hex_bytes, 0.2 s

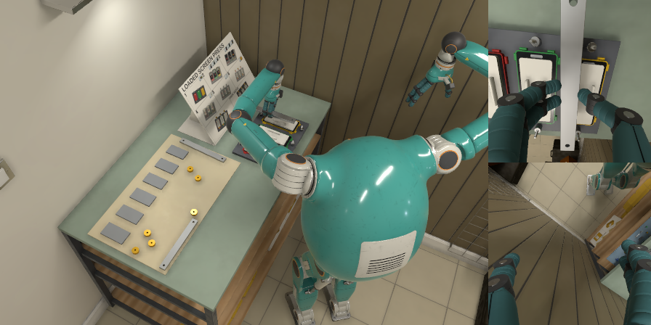R 666 1109 1167, 0 100 0, -97 0 -23, 126, tips 0 -75 146, 12 74 147, -12 74 147. L 119 1362 1347, -2 100 1, 43 0 90, 20, tips 0 19 146, 12 -18 147, -12 -18 147. Base. Camera 2262, 0 79 62, 100 0 0

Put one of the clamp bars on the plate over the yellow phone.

8008008008008008000008008008008008008008008008007CD9168627F37F487CF56800800800800800800800800800800800800
